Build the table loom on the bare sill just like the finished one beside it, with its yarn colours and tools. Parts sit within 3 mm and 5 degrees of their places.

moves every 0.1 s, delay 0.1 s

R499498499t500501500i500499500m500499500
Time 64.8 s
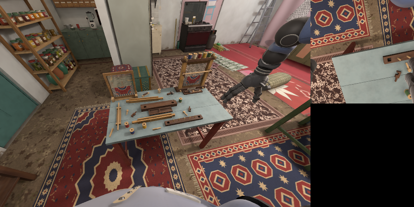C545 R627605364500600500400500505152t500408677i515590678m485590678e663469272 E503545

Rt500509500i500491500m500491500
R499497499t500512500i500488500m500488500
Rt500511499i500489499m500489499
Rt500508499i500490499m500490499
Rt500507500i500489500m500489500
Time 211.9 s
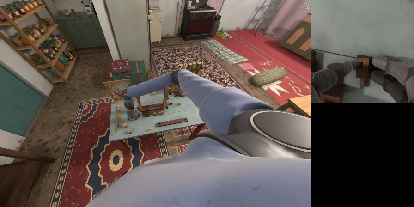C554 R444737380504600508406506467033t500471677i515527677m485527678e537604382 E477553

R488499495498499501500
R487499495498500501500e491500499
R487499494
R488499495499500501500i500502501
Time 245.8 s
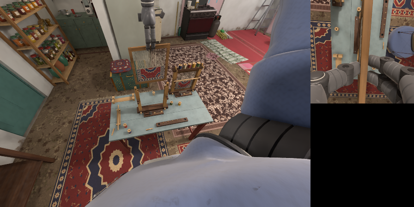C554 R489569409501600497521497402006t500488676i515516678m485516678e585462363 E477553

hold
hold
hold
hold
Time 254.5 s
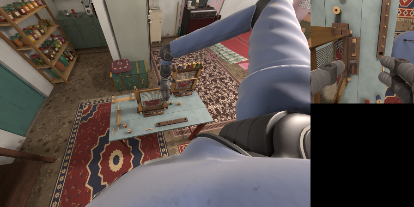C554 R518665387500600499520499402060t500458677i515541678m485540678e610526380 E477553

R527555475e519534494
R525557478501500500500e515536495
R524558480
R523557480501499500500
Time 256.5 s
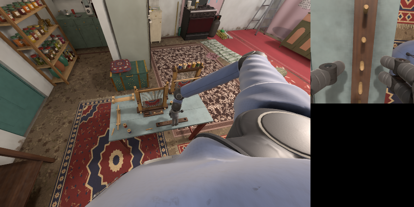C553 R540730367500600500521500402060t500458677i515541678m485541678e623573371 E477553

R499514498
R499505499
hold
hold
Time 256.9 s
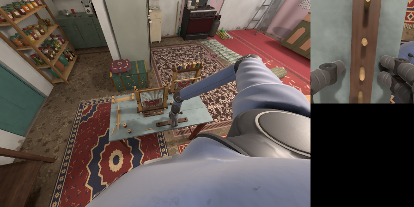C554 R540736367500600500521500402060t500458677i515541678m485541678e621578371 E477553

hold
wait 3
R500499500
hold
hold
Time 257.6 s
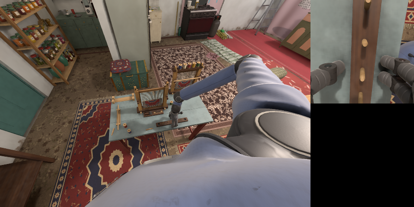C554 R540736368500600500521500402060t500458677i515541678m485541678e621578371 E477553

hold
Rt500505500i500495500m500495500
hold
Rt500505500i500495500
Rt500505500i500495500m500495500
Rt500505500i500494500m500495500
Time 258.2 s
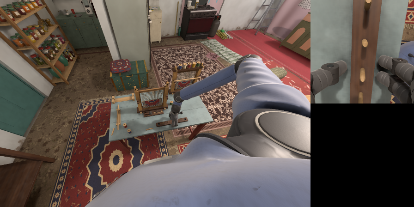C554 R540736368500600500521500402051t500463677i515536678m485536678e621578371 E477553

Rt500505500i500494500
Rt500505500i500494500m500496500
Rt500505500i500494500m500496500
Rt500505500i500499500m500496500
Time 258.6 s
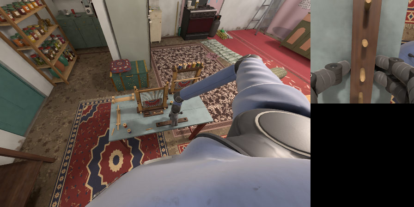C554 R540736368500600500521500402039t500469677i515530679m485531678e621578371 E477553

Rt500500499m500496500
R499499499t500507498i500493498m500496499
Rt500514495i500487496m500490497
Rt500521493i500483495m500486496
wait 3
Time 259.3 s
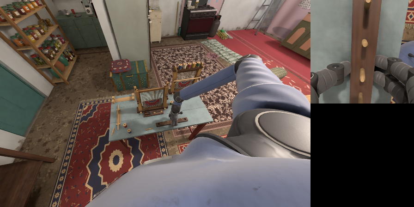C554 R540737368500600500521500402034t500471676i515528678m485528678e621578371 E477553

R498486499
R496472501
R487457506e503477504
R478446511
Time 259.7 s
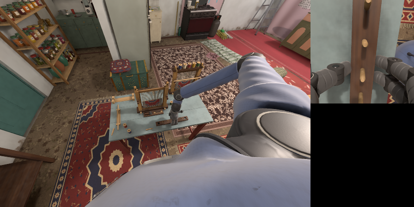C554 R539729368500600500521501402034t500472676i515528678m485528678e623575371 E477553

R472441514
R470441515e488474512
R469441516e485473513
R468439516e483472513
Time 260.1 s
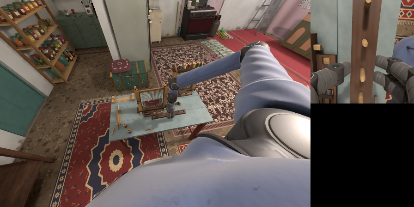C554 R527704374500600501521501402034t500472676i515528678m485528678e620564375 E477553

R468440516e482472513
R468441516499501500500e481471512
R468441516e481471511
R468439516
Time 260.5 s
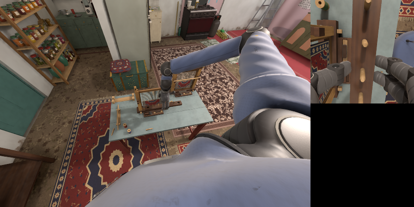C554 R514679382499600500520500402034t500472676i515528678m485528678e613551380 E477553

R468440515
R469442515e477469509
R472448513
R476455511
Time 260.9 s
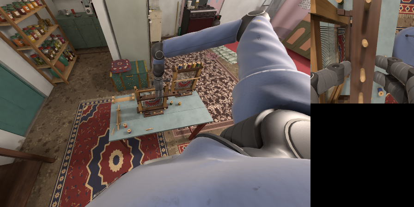C554 R500654389500600500520500402034t500472676i515528678m485528678e603538384 E477553

R482465508e484476503
R486473507e487468501
R490480507e490475500
R492486506e493483500
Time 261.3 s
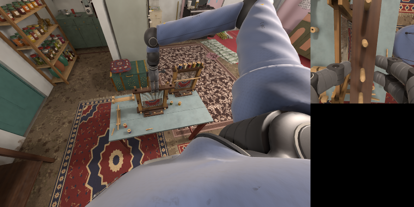C554 R493640393500600500520500402034t500472676i515528678m485528678e596525386 E477553

R495491504e493488500
R497494504e496489499
R497496504e497490499
R498497502e497492499
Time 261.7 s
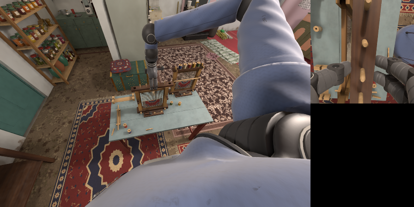C554 R492637396500600500520500402034t500472676i515528678m485528678e593517386 E477553

R499497500e499495499
hold
hold
hold
R498499507
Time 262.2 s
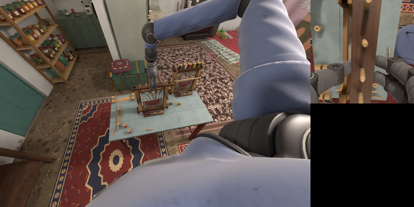C554 R491636396500600500520500402034t500472676i515528678m485528678e592514386 E477553

R497500516
R496501520
R496501520
R497503516m500486496
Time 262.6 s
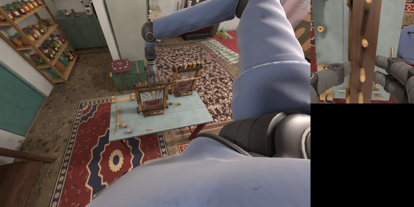C554 R490637404500600500520500402034t500472676i515528678m485528678e589516387 E477553

R498505510
R499503504
hold
hold
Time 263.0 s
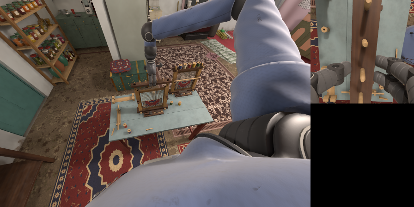C554 R490640408500600500520500402034t500472676i515528678m485528678e588517387 E477553

hold
hold
hold
R499499498
R499502498
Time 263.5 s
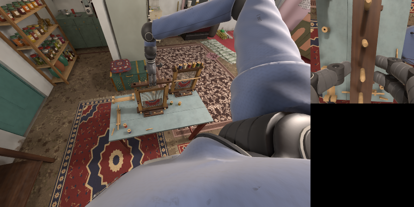C554 R490640408500600500520500402034t500472676i515528678m485528678e588517387 E477553

R499503498
R500503499e497501501
R500503499
R499503498
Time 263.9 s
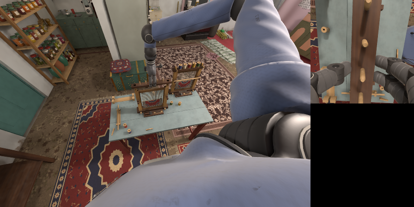C554 R490642408500600500520500402034t500472676i515528678m485528678e588518387 E477553

R499504498
R499504498
R500503498
R500503498
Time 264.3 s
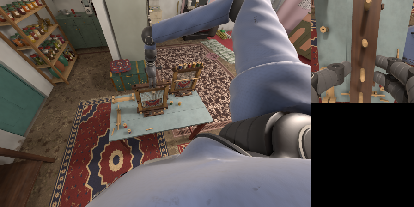C554 R490645408500600500520500402034t500472676i515528678m485528678e587519388 E477553

R499503498
R499504499
R499503499
R500503498
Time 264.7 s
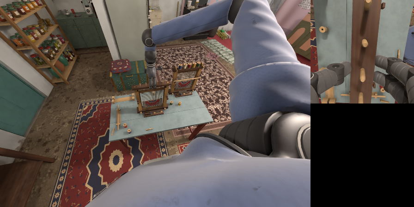C554 R489647408500600500520500402034t500472676i515528678m485528678e587520388 E477553

R500503498
R500504498
R499504499
R499503499
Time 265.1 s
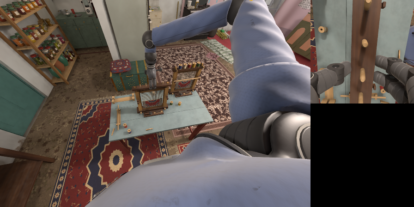C554 R490649408500600500520500402034t500472676i515528678m485528678e587522388 E477553

R500503498
R500503498
R500504498
R499503499
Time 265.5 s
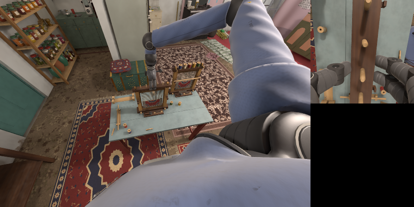C554 R490652408500600500520500402034t500472676i515528678m485528678e586523389 E477553

R499503499
R499503498
R500503498
R500498498
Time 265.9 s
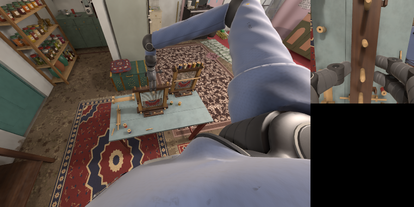C554 R489653408500600500520500402034t500472676i515528678m485528678e586524389 E477553

hold
Rt500518494m500485495
R499498499
hold
hold
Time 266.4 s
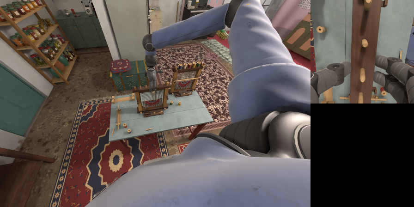C554 R490653408500600500520500402034t500472676i515528678m485528678e586524389 E477553

Rt500516495i500486496m500487496
Rt500507499i500494499m500495499
Rt500499500i500501500m500501500
Rt500498500i500502500m500502500
Rt500497500i500503500m500503500
Rt500497500i500504500m500504500
Rt500493500i500507500m500507500
Rm500505500
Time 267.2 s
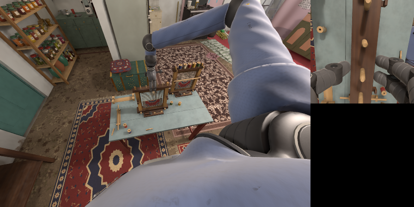C554 R490653408500600500520500402043t500467677i515533678m485533678e586524389 E477553

hold
Rt500498500m500501500
Rm500501500
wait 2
R499487498t500507500i500493500m500493500
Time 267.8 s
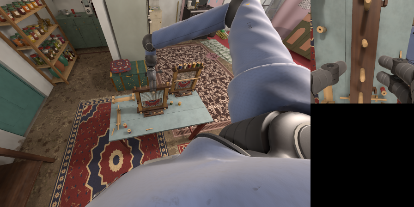C554 R490653408500600500520500402053t500461677i515537678m485537678e586524389 E477553

R499474497t500512500i500487500m500488500
R498468493500505499500t500512500i500487500m500488500
R497470485500511499500t500502499i500498499m500498499
R493489472500521500500t500508498i500493498m500494499e502497499
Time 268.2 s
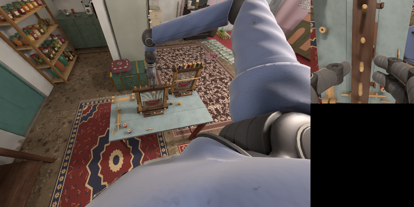C554 R489645407500600500517500401033t500472677i515527678m485528678e588520388 E477553

R490509462501531500500t500501500i500498500m500499500
R490519458500536500500t500509498i500493499m500494499
R491523457500538500500t500508498
R491526459500538501500t500507498i500494499m500495499e491524506
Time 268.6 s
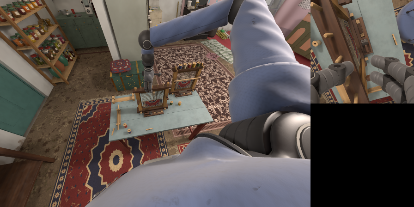C554 R486645393500600501475501403026t500475676i515523678m485524677e586522389 E477553

R491529463500538501500t500497502i500502501m500500501e489524506
R492534466500540501500e489528506
R493540469501541501500e490533506
R494544471501543502500e489539505
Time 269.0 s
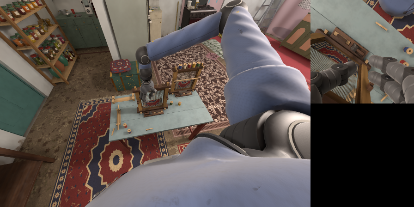C554 R483659377500600502425501434021t500478676i515521678m485522677e580533392 E477553

R494549473500544502500e491544503
R495552475500545502500e491547501
R496552475501545502500e489548499
R495552475501546502500e490546498
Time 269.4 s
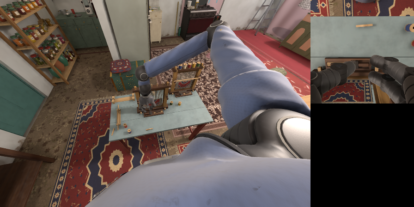C554 R480684365500600503400500504023t500476677i515522678m485522678e571556394 E477553

R495552476501545503500e493548495
R495551476501544503500e493550492
R496550476501543503500e496548491
R496547478501540503500
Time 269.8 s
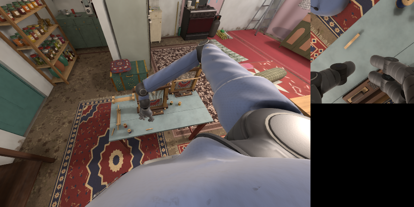C554 R479704356499600504420497560023t500476677i515523678m485522678e567572392 E477553

R497541481501533502500
R497533485501525502500
R498523492501515502500
R499514496500507501500e502510496
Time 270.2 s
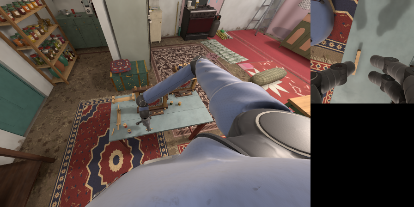C554 R477725347499600506462494592023t500476677i515523678m485522678e565593387 E477553

R499506498
hold
hold
R500500499
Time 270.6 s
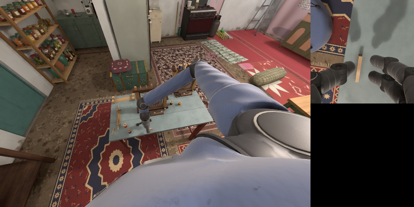C554 R477728347498600505465494594023t500476677i515523678m485522678e564593387 E477553

R501510498
R502520497501499501500
R501522498
R500518499500499500500e501509496
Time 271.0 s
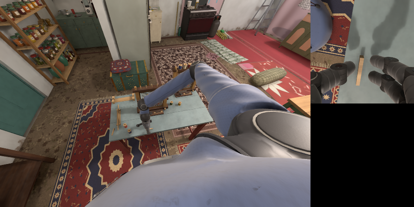C554 R478734347498600506465494593023t500476677i515523678m485522678e566598385 E477553

R500510499e499503499
hold
hold
hold
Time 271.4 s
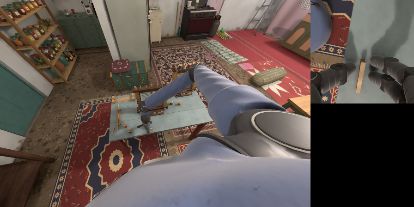C553 R477737347498600505464495593023t500477676i515523678m485522678e565599385 E477553

R500500500t500503501i500496500m500497500
R500498500i500495500m500496500
Rt500504500i500495500m500496500
Rt500506500i500495500m500496500
Ri500495500m500496500
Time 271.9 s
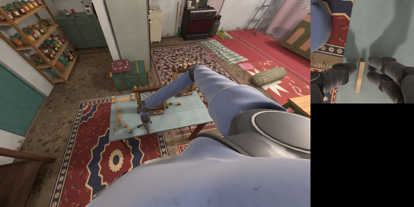C554 R477737347498600505464495593017t500480677i515518678m485519678e565598385 E477553

Rt500505500i500495500m500496500
Rt500505500i500495500m500496500
Rt500505500i500495500m500496500
Rt500501500i500499500m500501500
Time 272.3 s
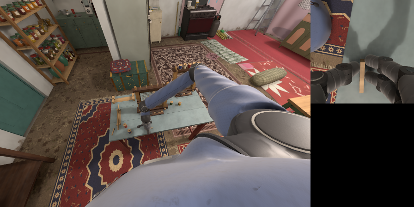C554 R478737347498600505464494593006t500485677i515513678m485515678e565598385 E477553

Rt500503498i500497498m500498499
Rt500506497i500495498m500496498
Rt500508496i500494497m500494497
Rm500494498
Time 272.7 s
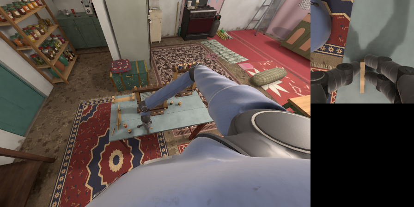C554 R478737347498600505464494593004t500487677i515512678m485514678e565598385 E477553

hold
R499497498i500494498
R499487499500499500500
R498475502500497500500
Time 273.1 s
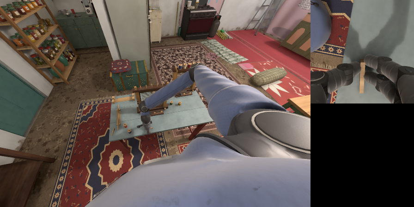C554 R477736347498600505464494593004t500487676i515512678m485514678e565597385 E477553

R495460508500489500500e501472510
R491448514500481499500e498460514
R488442519499475499500e498454514
R486440521499471499500e499451513
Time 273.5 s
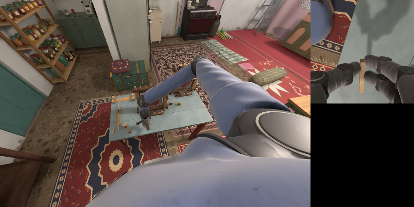C554 R476720350497600505449494586004t500487676i515512678m485514678e565587389 E477553

R486439522500470499500e499451511
R487439522500470499500e501451509
R487440522499470499500
R486438523499470499500
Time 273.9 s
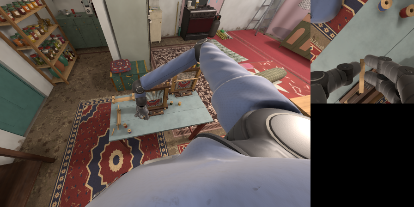C554 R470695360495600503417494556004t500487676i515512678m485514678e565566394 E477553

R486439522500470499500e501456503
R487441521500471500500e502456502
R487446520500473500500e501461500
R490454517500476500500e503467499
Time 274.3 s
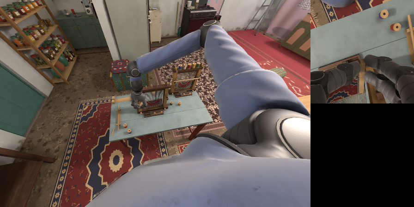C554 R464669370495600501401495513004t500487676i515512678m485514678e566546395 E477553

R491460514500481500500
R493469510500485500500
R494478508500489500500
R495483508500492500500e498481498
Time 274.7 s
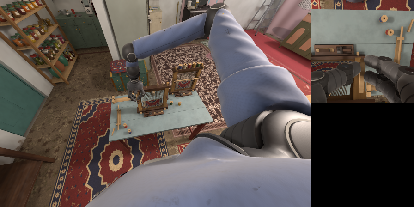C554 R461652377494600499402494482004t500487676i515512678m485514678e566533394 E477553

R496489507500494500500e497480498
R496492507501496500500e496483498
R497496506500498500500e499492499
R498499504500499500500
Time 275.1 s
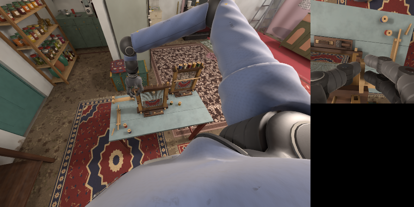C554 R459646381494600499404494473004t500487676i515512678m485514678e564524393 E477553

R499500503
R499500502
hold
hold
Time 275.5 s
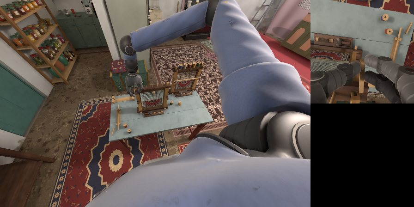C554 R459646383494600498404494472004t500487676i515512678m485514678e564524393 E477553

hold
hold
R500499499500502499500
R500500500500504499500
R499500501500505498500
